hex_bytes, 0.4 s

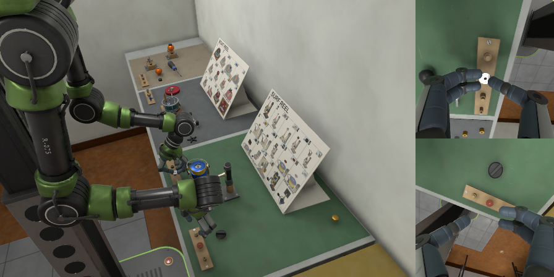R -122 839 607, -3 100 3, 73 4 -68, 44, tips 0 -32 131, 12 30 132, -12 29 131. L -227 905 925, -1 100 -1, -95 -1 -31, 9, tips 0 14 130, 12 -12 131, -12 -13 131. Base. Camera 1725, -6 62 78, 99 10 0

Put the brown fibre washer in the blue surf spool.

7CD8379D08277FA672C0980081F7FA8007DD7FF8007E8800800800800800800800FFF800800800800800800800800800800800800
